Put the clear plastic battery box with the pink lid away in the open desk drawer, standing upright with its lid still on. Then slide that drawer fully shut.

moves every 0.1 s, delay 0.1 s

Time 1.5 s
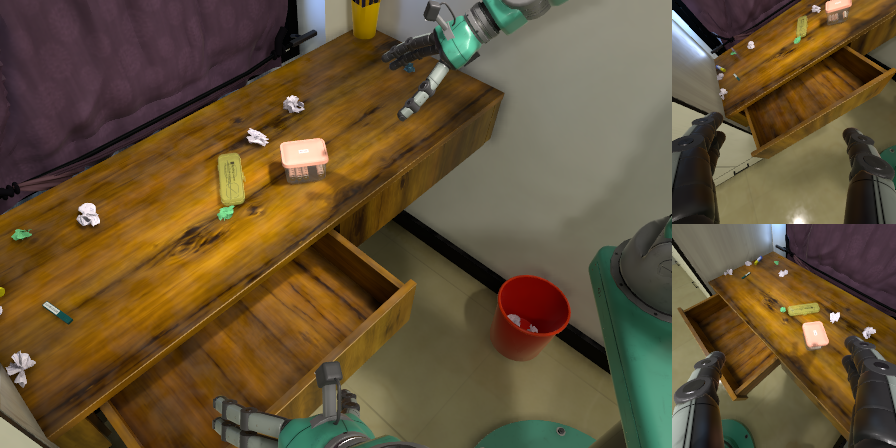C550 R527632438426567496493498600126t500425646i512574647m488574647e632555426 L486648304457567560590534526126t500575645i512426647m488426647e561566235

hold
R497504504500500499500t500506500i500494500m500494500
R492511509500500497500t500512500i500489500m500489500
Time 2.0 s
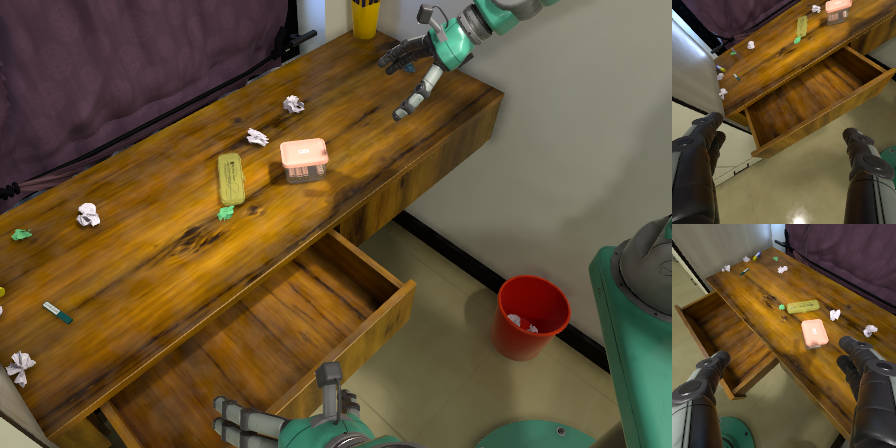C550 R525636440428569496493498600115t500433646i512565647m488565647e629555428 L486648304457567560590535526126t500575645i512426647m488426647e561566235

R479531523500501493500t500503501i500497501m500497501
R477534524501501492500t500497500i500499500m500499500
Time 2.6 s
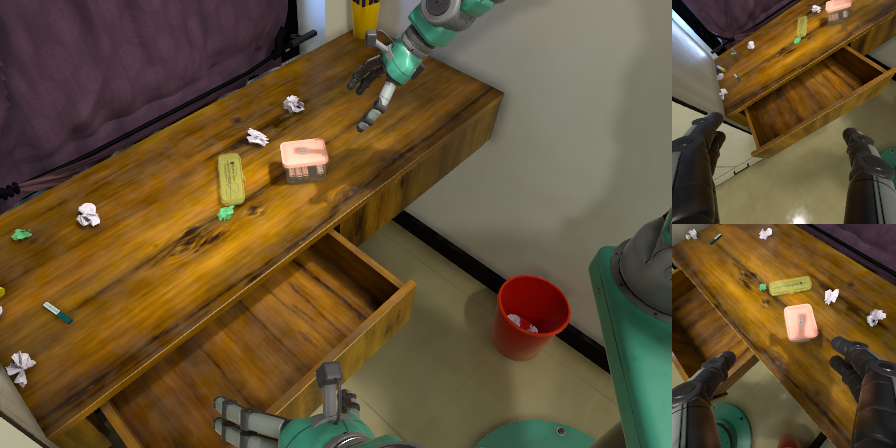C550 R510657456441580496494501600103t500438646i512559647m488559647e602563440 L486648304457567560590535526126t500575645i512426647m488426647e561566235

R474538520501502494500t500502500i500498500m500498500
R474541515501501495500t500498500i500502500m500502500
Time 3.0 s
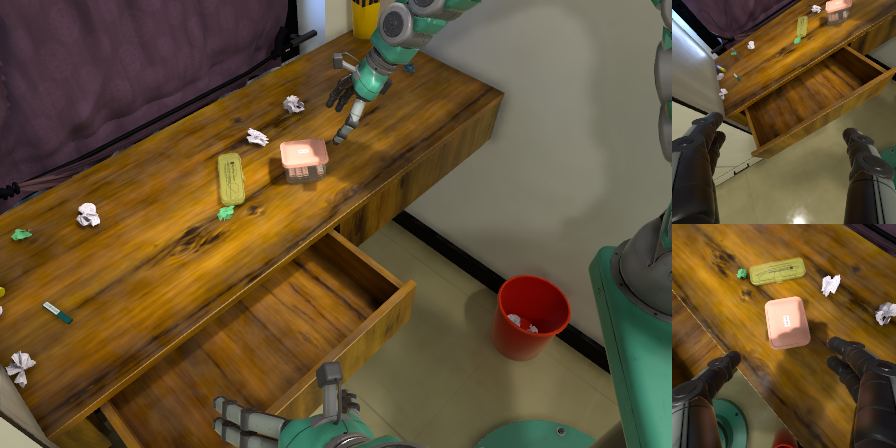C550 R499674464448585496495501600098t500442646i512557647m488557647e582573446 L486648304457567560590535526126t500575645i512426647m488426647e561566235

R483529500
R488522500
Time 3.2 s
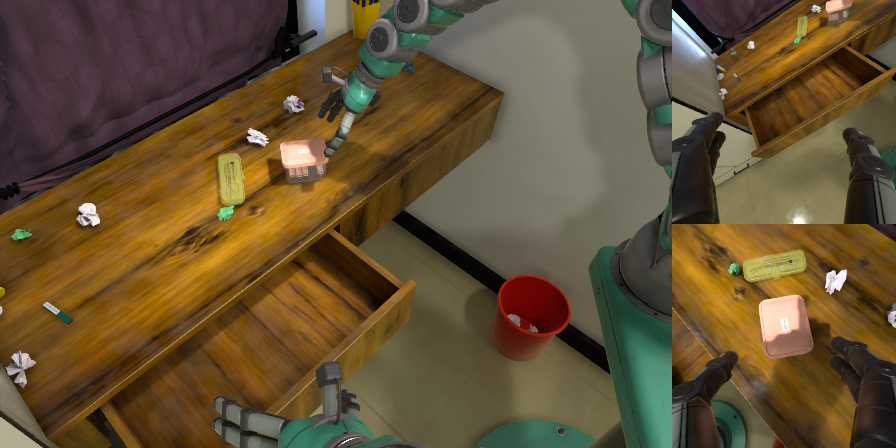C550 R495682464449586496495501600102t500440646i512559647m488559647e576579447 L486648304457567560590535526126t500575645i512426647m488426647e561566235

R492512500
R497504499501500500500
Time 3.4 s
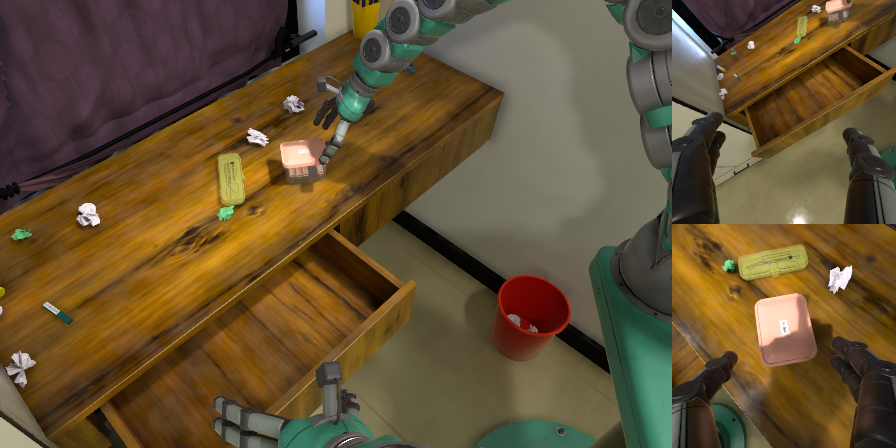C550 R493686465449586497496501600102t500440646i512559647m488559647e572583448 L486648304457567560590535526126t500575645i512426647m488426647e561566235

hold
R500500500
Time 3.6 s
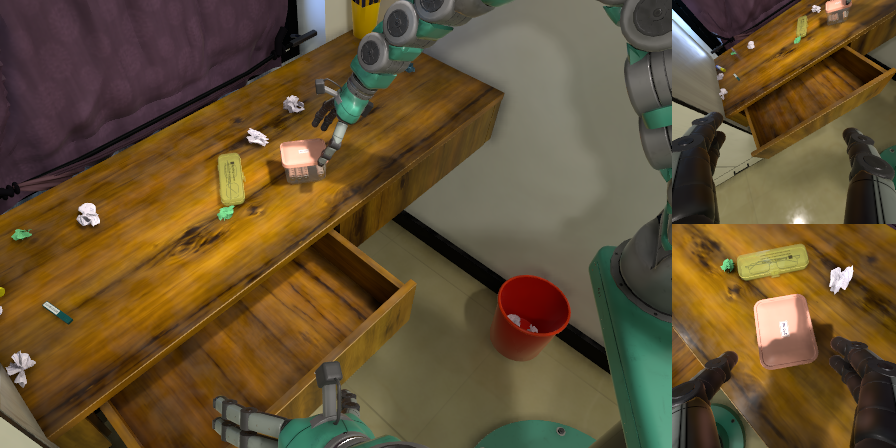C550 R492686464449586497495500600102t500440645i512559647m488559647e571584447 L486648304457567560590535526126t500575645i512426647m488426647e561566235

hold
R497504500
R493511499
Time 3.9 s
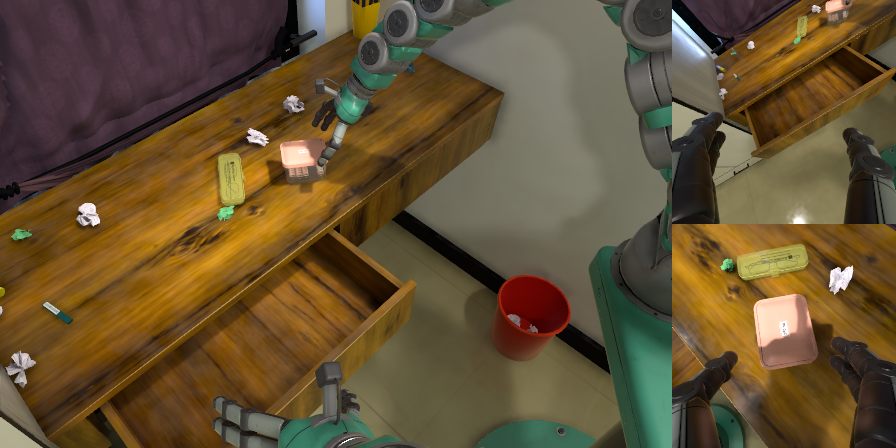C550 R492686464449586497495500600102t500440645i512559647m488559647e571584447 L486648304457567560590535526126t500575645i512426647m488426647e561566235

R489517499
R488520499t500502500
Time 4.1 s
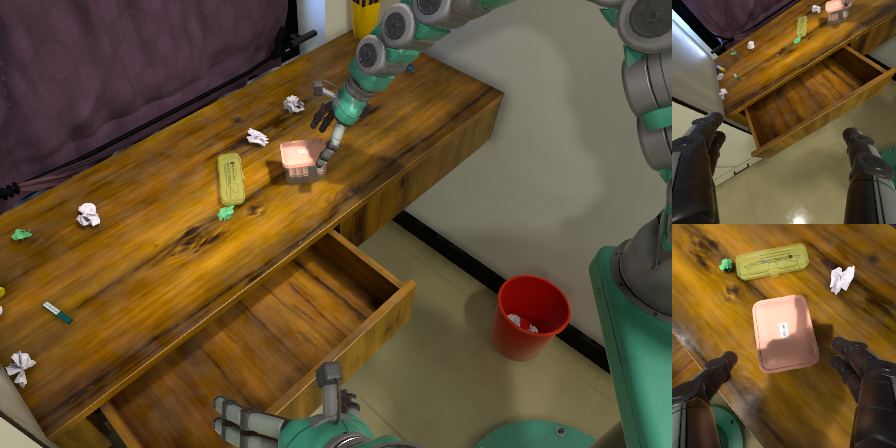C550 R491688464449586497495500600102t500440645i512559647m488559647e569586447 L486648304457567560590535526126t500575645i512426647m488426647e561566235

R488520498t500509500i500495500m500495500
R487519498t500514500i500490500m500490500
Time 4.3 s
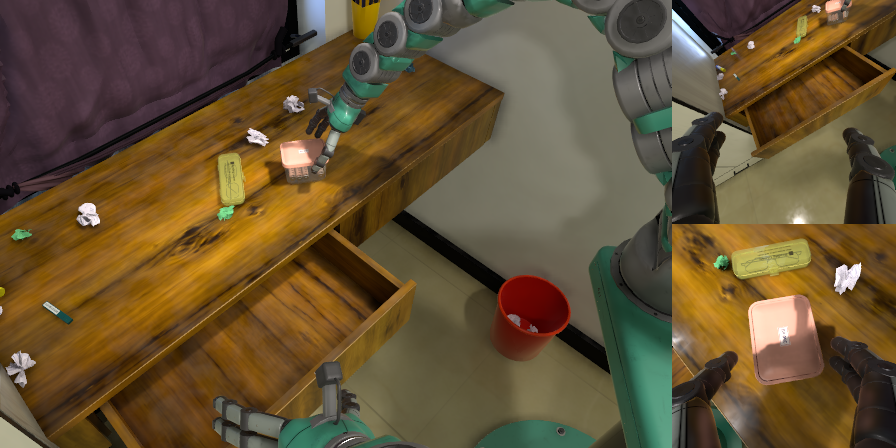C550 R488693464449586497495500600102t500440645i512559647m488559647e566590448 L486648304457567560590535526126t500575645i512426647m488426647e561566235

R488517499t500511500i500489500m500489500
R490514500i500489500m500489500
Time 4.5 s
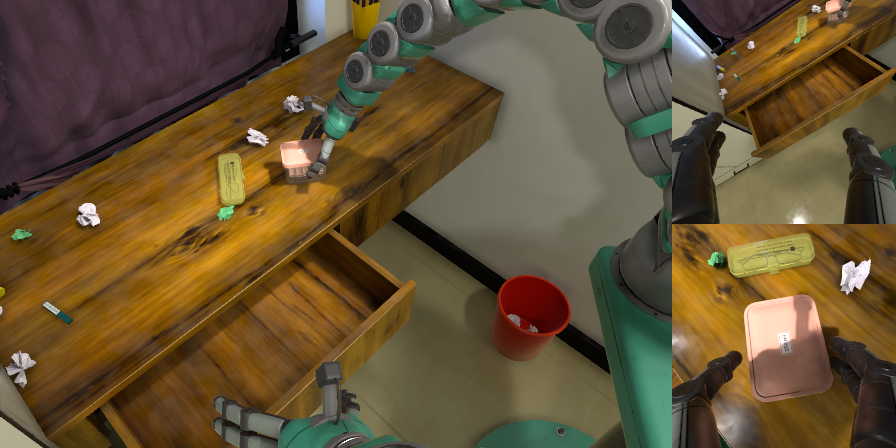C550 R485697464449586497495501600091t500447646i512555647m488555647e563593448 L486648304457567560590535526126t500575645i512426647m488426647e561566235

R494509500t500503500i500489500m500489500
R498504499t500503500i500489500m500489500
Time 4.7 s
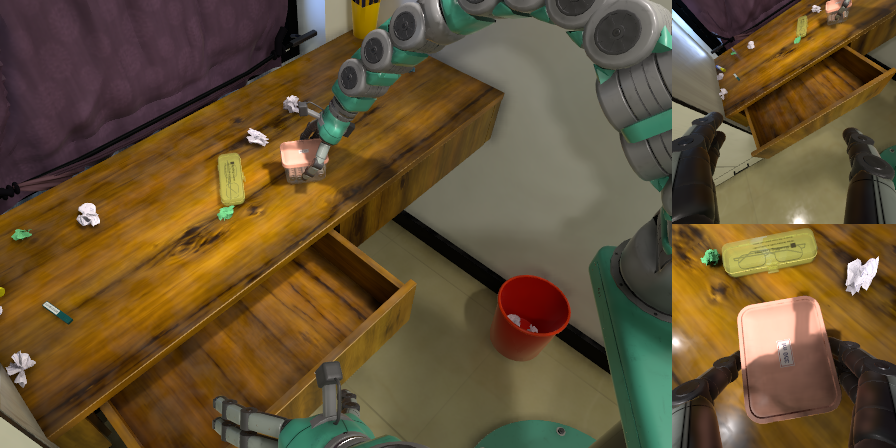C550 R483700464449586497495500600079t500452646i512548647m488548647e560597447 L486648304457567560590535526126t500575645i512426647m488426647e561566235

Rt500505500i500489500m500489500
Rt500507500i500490500m500502500
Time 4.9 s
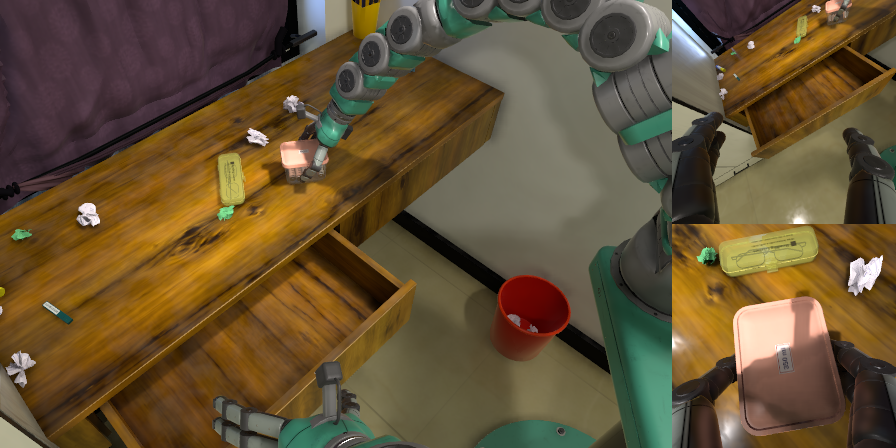C550 R482701464449586497495500600071t500454646i512542647m488543647e560597447 L486648304457567560590535526126t500575645i512426647m488426647e561566235

R500500500t500496500i500500499
Rt500502500i500498499m500496499
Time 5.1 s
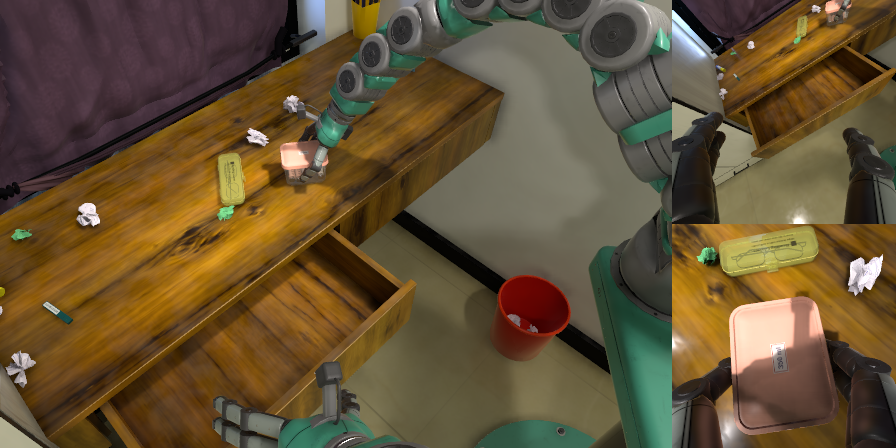C550 R482701464449586497495500600066t500455646i512538647m488539647e560597447 L486648304457567560590535526126t500575645i512426647m488426647e561566235

Rt500508500i500493499m500489499
Rt500513499i500489498m500486498
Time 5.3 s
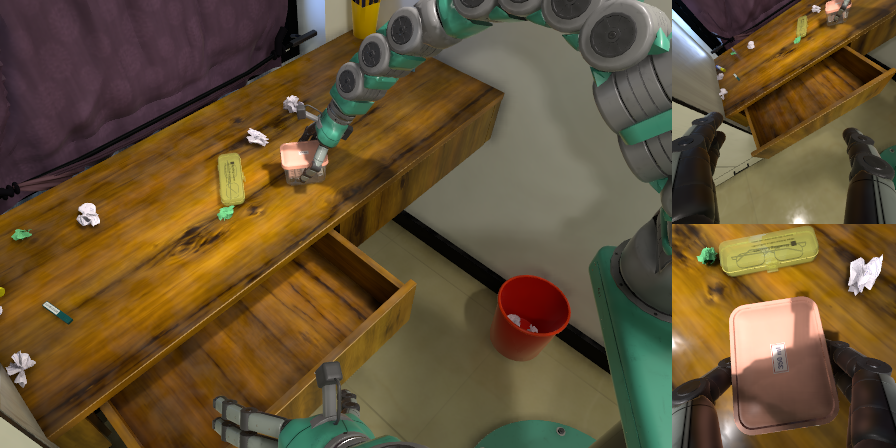C550 R482701464449586497495500600069t500454646i512538647m488542647e560597447 L486648304457567560590535526126t500575645i512426647m488426647e561566235

Rm500490499
Rt500514498i500488498m500488498
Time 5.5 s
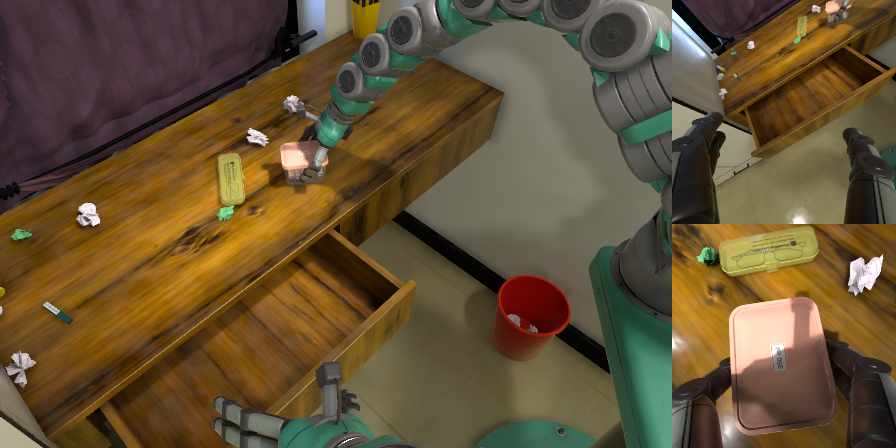C550 R482701464449586497495500600065t500455646i512537647m488538647e560597447 L486648304457567560590535526126t500575645i512426647m488426647e561566235

hold
R500493498
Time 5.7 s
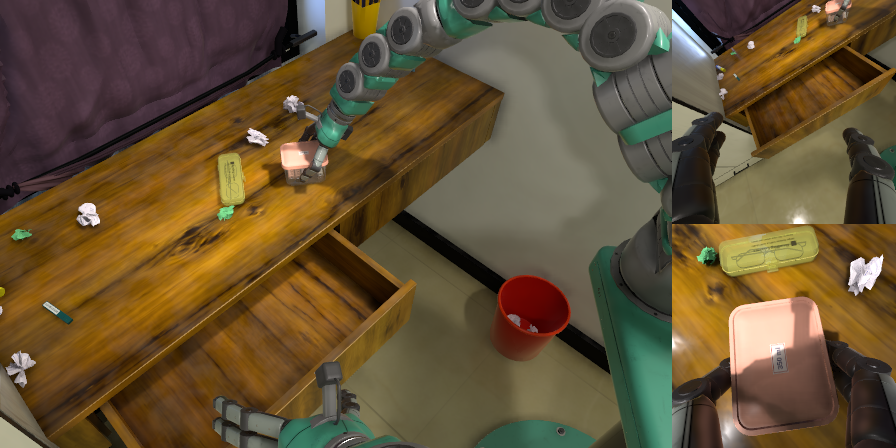C550 R482701464449586497495500600064t500456646i512537646m488538647e560597447 L486648304457567560590535526126t500575645i512426647m488426647e561566235

R500483496
R500476486500501500500
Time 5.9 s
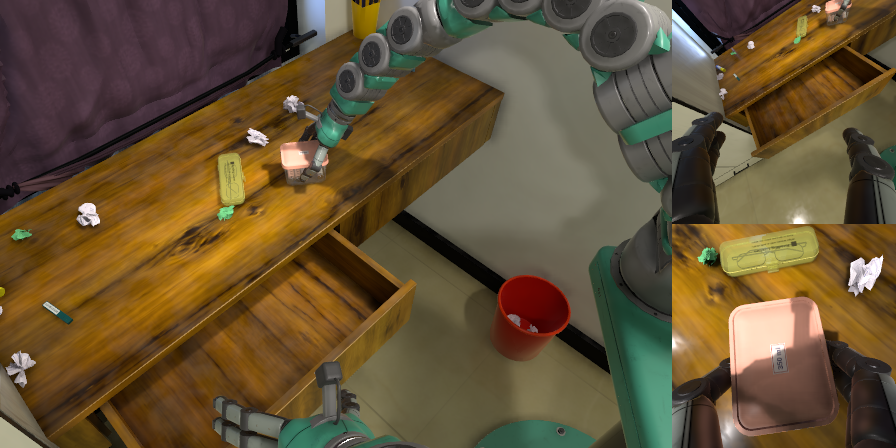C550 R482700463449586498496500600064t500456645i512537646m488538646e560597447 L486648304457567560590534526126t500575645i512426647m488426647e561566235

R501475473500502500500
R501482461500503500500
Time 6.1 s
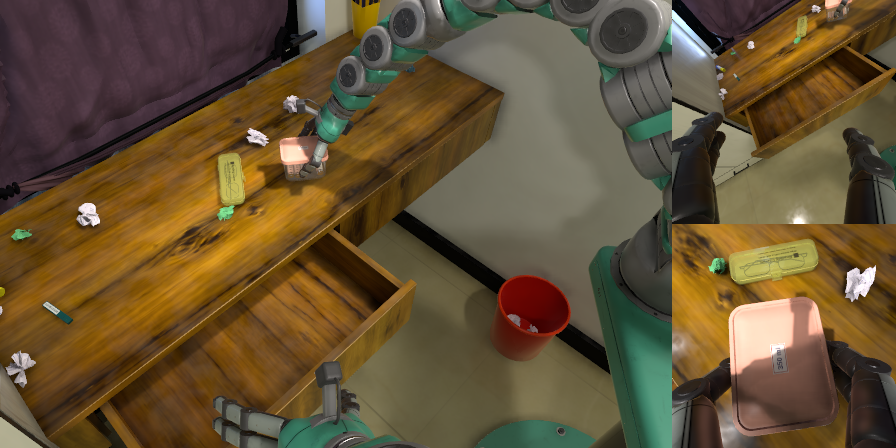C550 R482695461449586498496500600064t500456645i512537646m488538646e561592445 L486648304457567560590534526126t500575645i512426647m488426647e561566235

R501492453500503500500
R501500448499504500500
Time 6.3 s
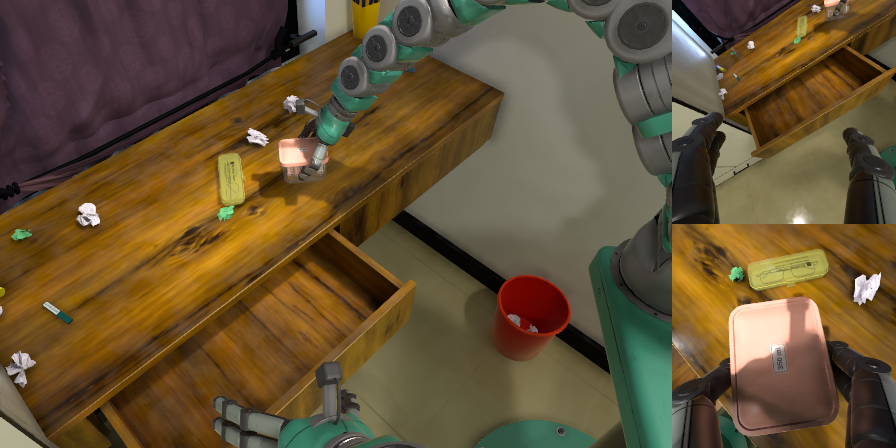C550 R482691453448586500499500600064t500456645i512537646m488538646e561586438 L486648304457567560590534526126t500575645i512426647m488426647e561566235

R502502447499505500500
R502501448499504499500
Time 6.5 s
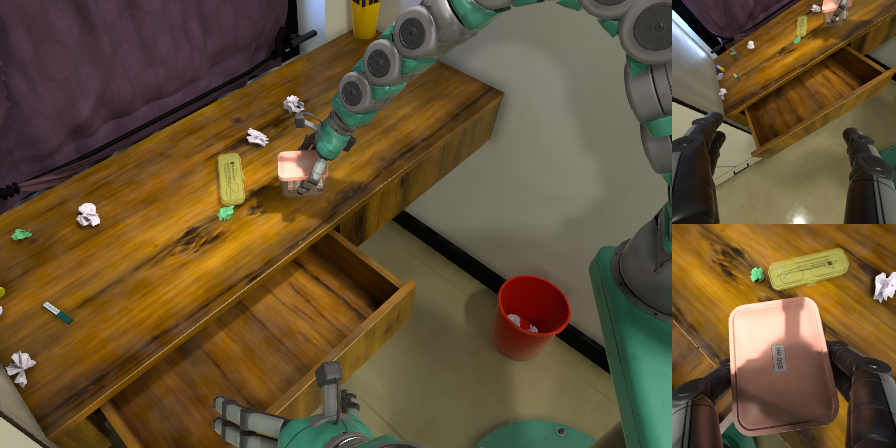C550 R483691441448586501502500600064t500456645i512537646m488538646e559583430 L486648304457567560590534526126t500575645i512426647m488426647e561566235

R502502447500504499500
R502503447500504500500
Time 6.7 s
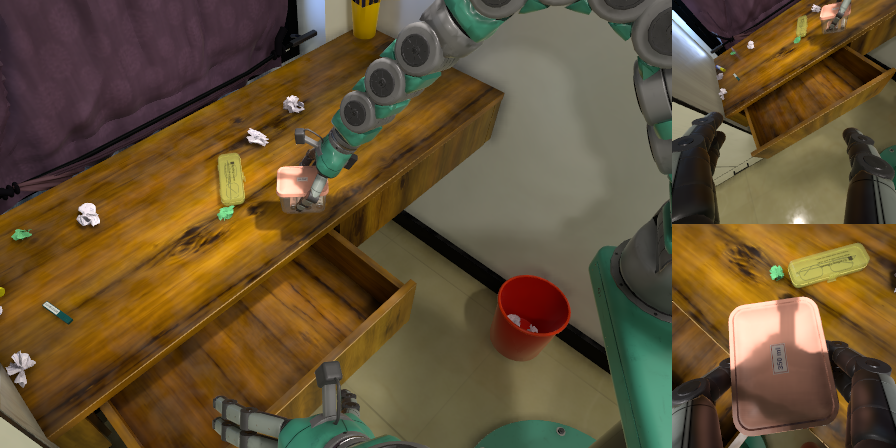C550 R483691430448586503505500600064t500456645i512537646m488538646e557581420 L486648304457567560590534526126t500575645i512426647m488426647e561566235

R502503447499504500500
R501501447499505499500
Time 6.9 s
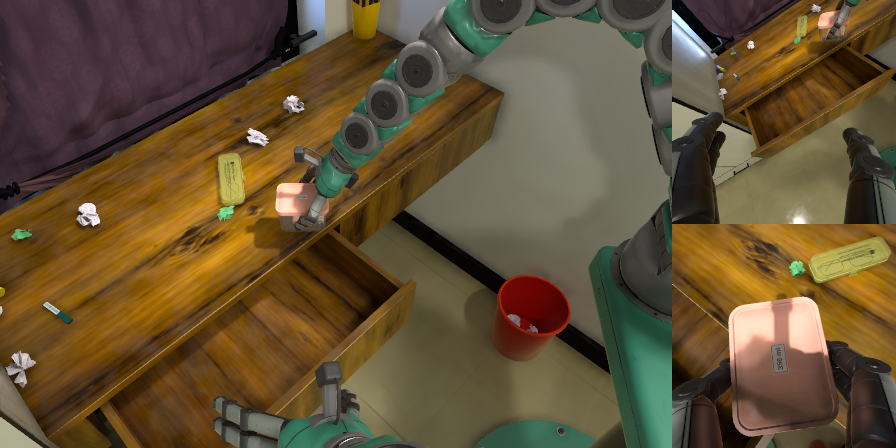C550 R484692418448586505509499600064t500456645i512537646m488538646e554580409 L486648304457567560590534526126t500575645i512426647m488426647e561566235

R501501447500505499500
R502502447500504500500
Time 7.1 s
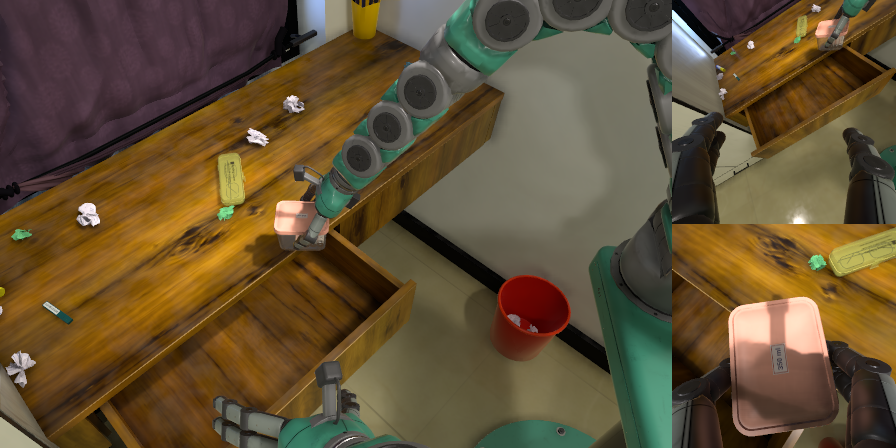C550 R484692406449586506513500599064t500456645i512537646m488538646e552578397 L486648304457567560590534526126t500575645i512426647m488426647e561566235

R502502447499504500500
R502505448499504499500
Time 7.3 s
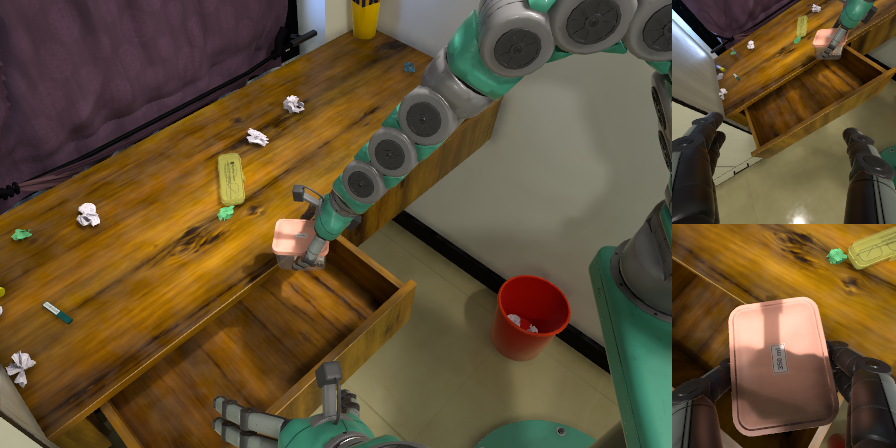C550 R484693395449586508516500599064t500456645i512537646m488538646e551578384 L486648304457567560590534526126t500575645i512426647m488426647e561566235

R501510450500504500500
R500521462500504500500
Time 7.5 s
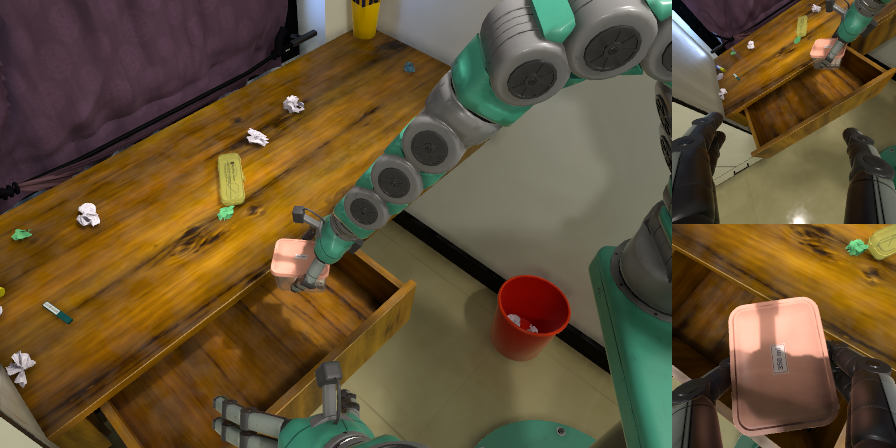C550 R485694383450586510519500598064t500456645i512537646m488538646e550579371 L486648304457567560590534526126t500575645i512426647m488426647e561566235

R498532479
R498532493
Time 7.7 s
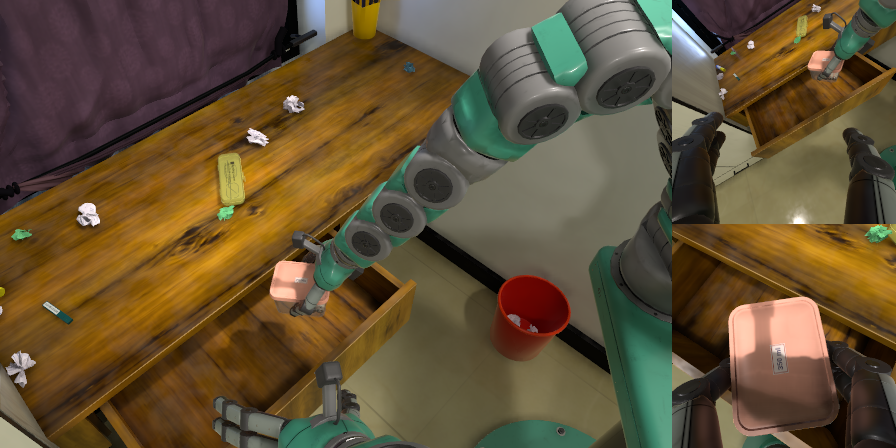C550 R485698374450586511522500597064t500456645i512537646m488538646e549582360 L486648304457567560590534526126t500575645i512426647m488426647e561566235

R499525499
R499515501
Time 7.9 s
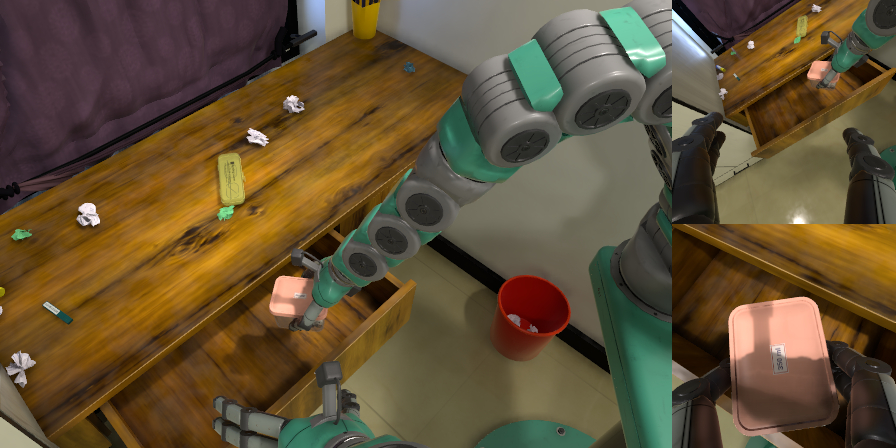C550 R484705372450586512523500597064t500456645i512537646m488538646e545588360 L486648304457567560590535526126t500575645i512426647m488426647e561566235

R499505501
hold
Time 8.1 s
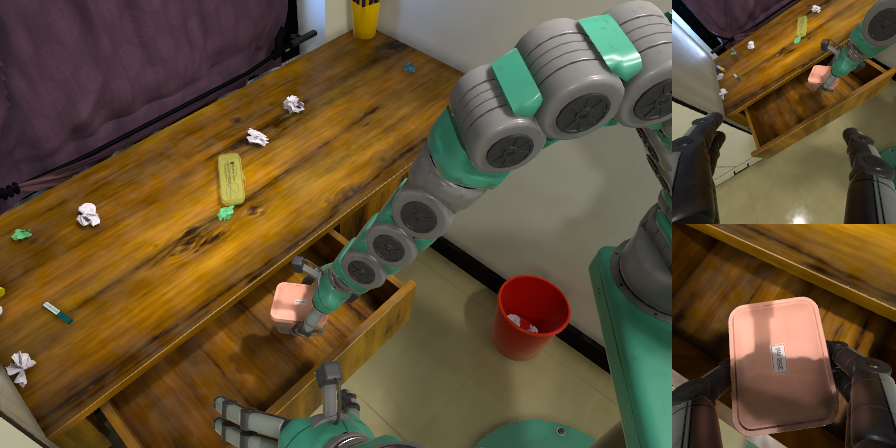C550 R484709372450586511523500597064t500456645i512537646m488538646e543591361 L486648304457567560590535526126t500575645i512426647m488426647e561566235

hold
R500501500
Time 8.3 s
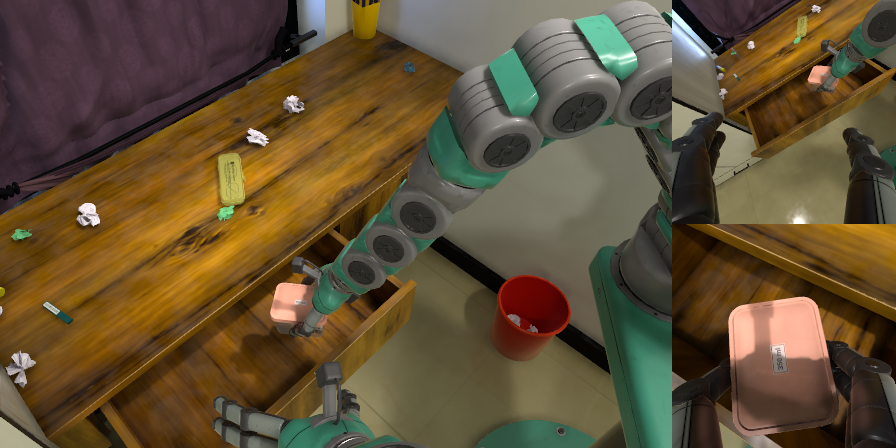C550 R484709373450586511523500597064t500456645i512537646m488538646e543591362 L486648304457567560590535526126t500575645i512426647m488426647e561566235

R499510501
R499521502
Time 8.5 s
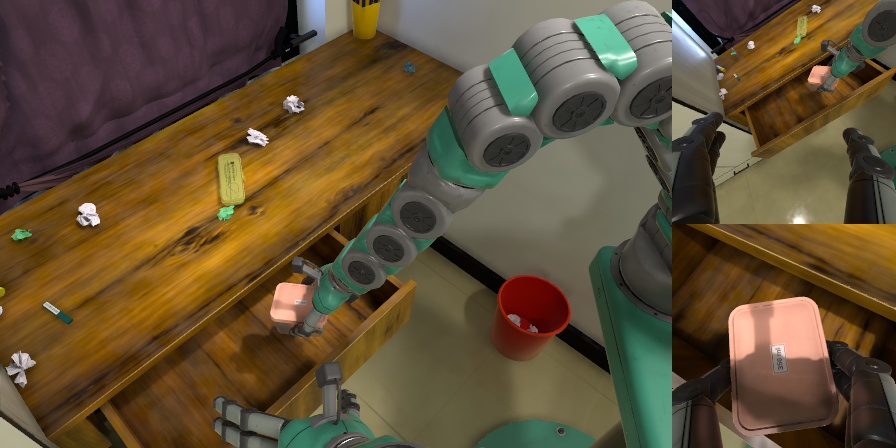C550 R484710373450586511523500597064t500456645i512537646m488538646e543591362 L486648304457567560590535526126t500575645i512426647m488426647e561566235

R499532502e485527505
R498538502e483533506
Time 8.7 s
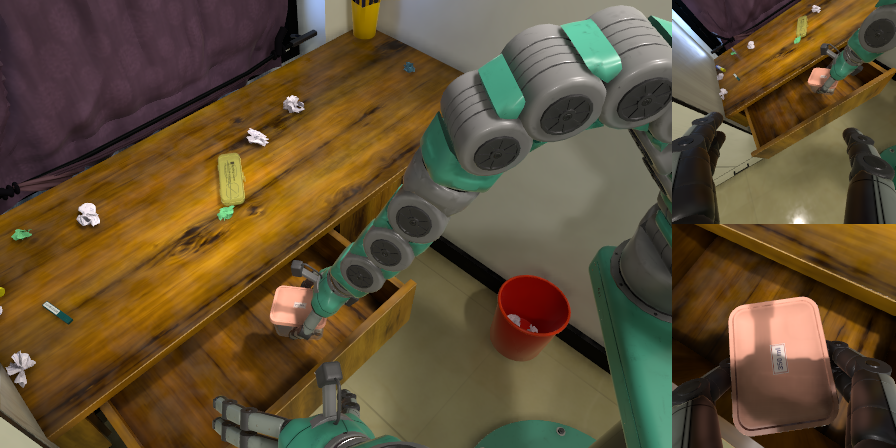C550 R483714373450586511523500597064t500456645i512537646m488538646e540595364 L486648304457567560590535526126t500575645i512426647m488426647e561566235

R497535503e484532510
R497531504e487528511
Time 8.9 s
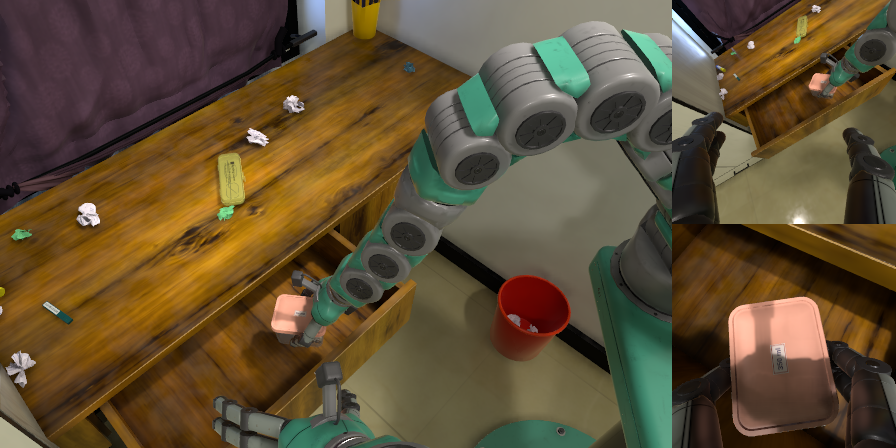C550 R483722373450586511523500597064t500456645i512537646m488538646e537602365 L486648304457567560590535526126t500575645i512426647m488426647e561566235

R498523503e490522509
R498517503e493517507
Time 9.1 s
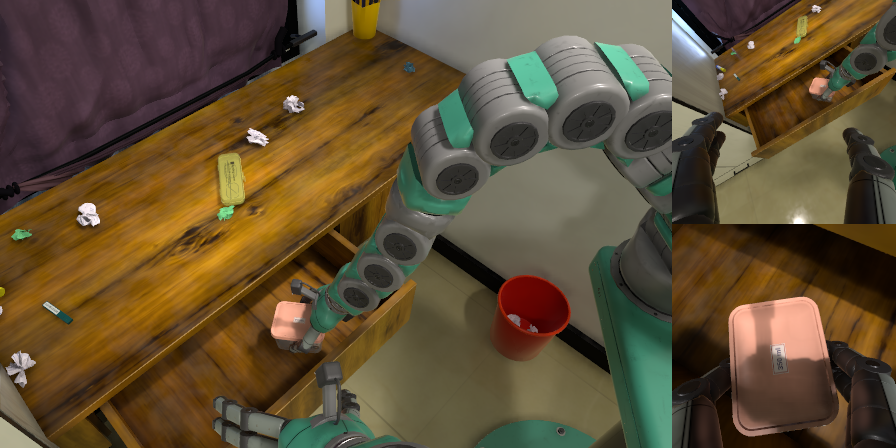C550 R482729374450586511523500597064t500456645i512537646m488538646e533608367 L486648304457567560590535526126t500575645i512426647m488426647e561566235

R499513502e495513504
R500510501t500510499i500491499m500491499e497510503
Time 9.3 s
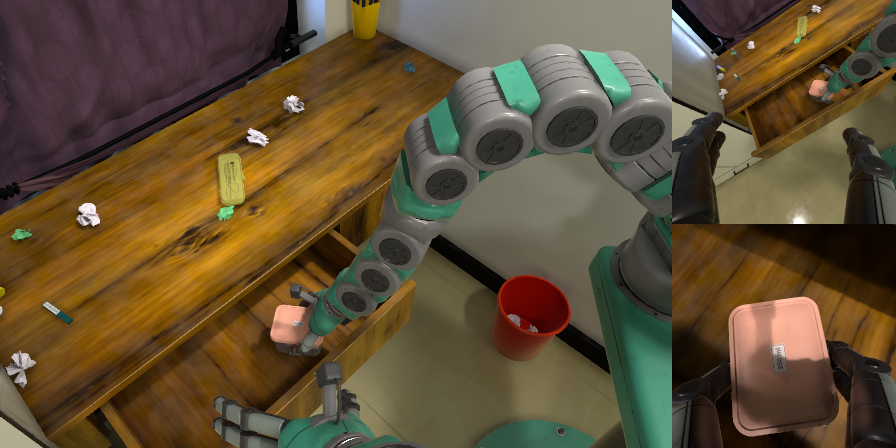C550 R481733375450586511523500597064t500456645i512537646m488538646e532612368 L486648304457567560590535526126t500575645i512426647m488426647e561566235

R501506500t500503500i500497500m500497500e499506502
Rt500499500i500501500m500501500e500502501
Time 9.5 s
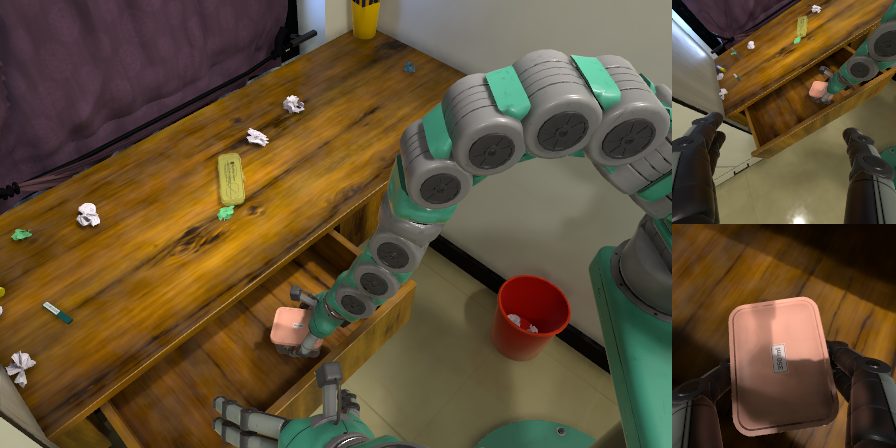C550 R481736375450586511523500597064t500456645i512537646m488538646e531614369 L486648304457567560590535526126t500575645i512426647m488426647e561566235

Rt500499500i500502500m500502500
Rt500499500i500502500m500502500
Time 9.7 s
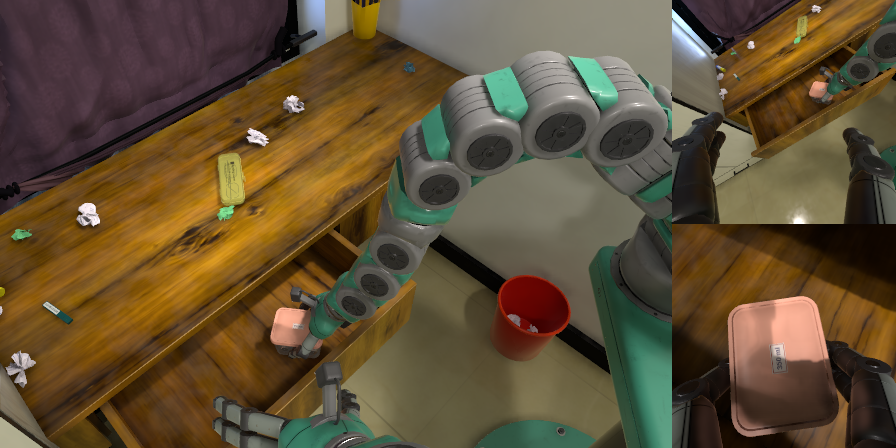C550 R481736375450586511523500597066t500454645i512537646m488538647e531614369 L486648304457567560590535526126t500575645i512426647m488426647e561566235

R500501500t500498500i500503500m500503500
Rt500495500i500507500m500507500
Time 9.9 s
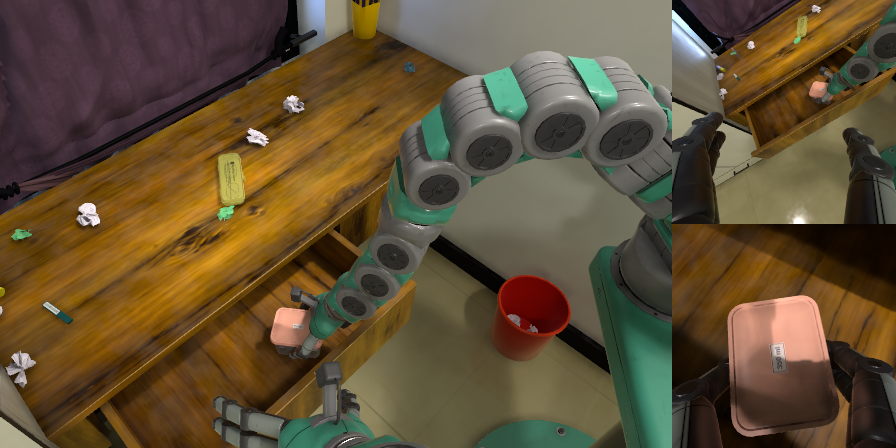C550 R481736375450586511523500597068t500454645i512538646m488539646e531615369 L486648304457567560590535526126t500575645i512426647m488426647e561566235

Rt500490500i500514500m500513500
Rt500485500i500518500m500517500
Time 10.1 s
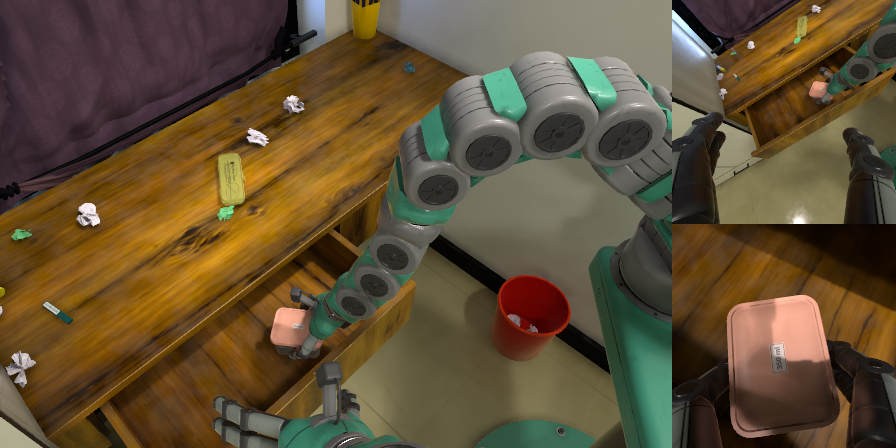C550 R481736375450586511523500597072t500452645i512540646m488542647e531615369 L486648304457567560590535526126t500575645i512426647m488426647e561566235

Rt500485500i500519500m500519500
Rt500482500i500519500m500518500
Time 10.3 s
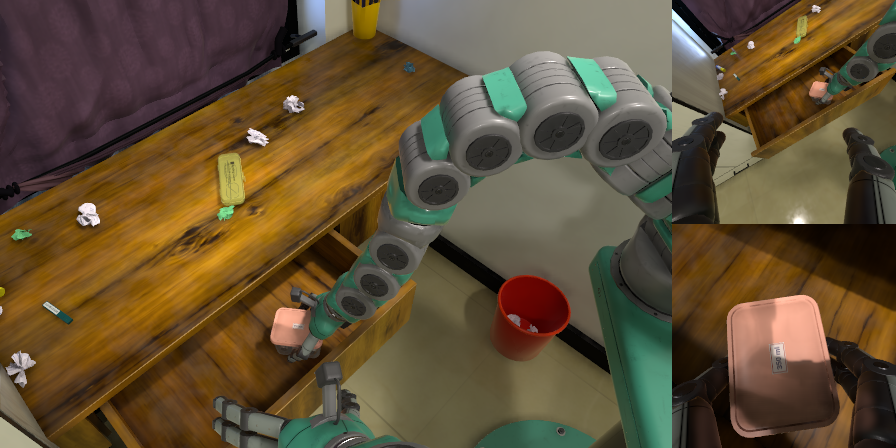C550 R481736375450586511523500597089t500444645i512550647m488551647e531615369 L486648304457567560590535526126t500575645i512426647m488426647e561566235

Rt500489501i500514501m500513501
Rt500491500m500509500
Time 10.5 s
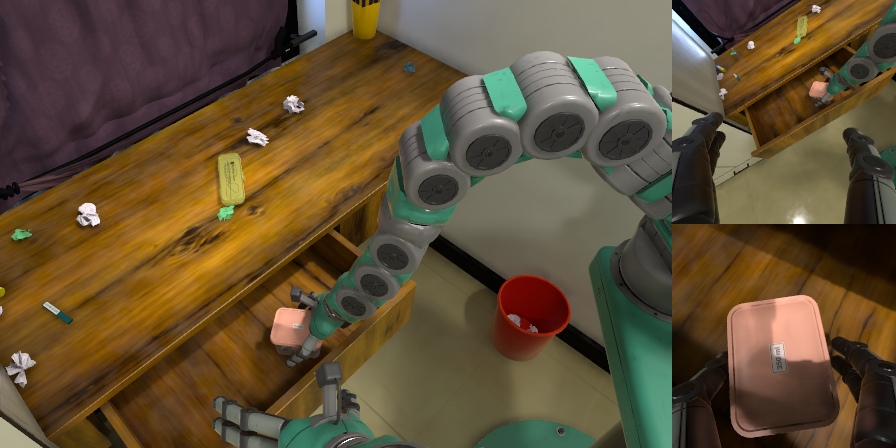C550 R481736375450586511523500597111t500434646i512562647m488563647e531615369 L486648304457567560590534526126t500575645i512426647m488426647e561566235

Ri500506500m500506500
hold
